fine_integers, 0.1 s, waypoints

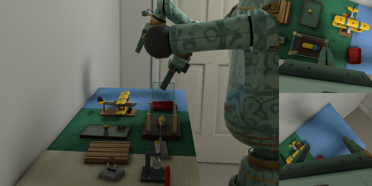R 452 -427 235, 41 -20 -89, -44 -90 -1, 110. L 363 -79 145, 44 0 -90, -1 -100 0, 2. Base. Camera 363 1137 429, 7 -97 -25, -100 -7 1
45228,-42667,23484,28828,-6755,6971,11000,36284,-7894,14503,30575,-157,7135,223,0,0,0

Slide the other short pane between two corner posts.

45240,-42693,23539,28872,-6641,6983,11000,36358,-8009,13404,30575,-157,7138,26,-35,-87,0
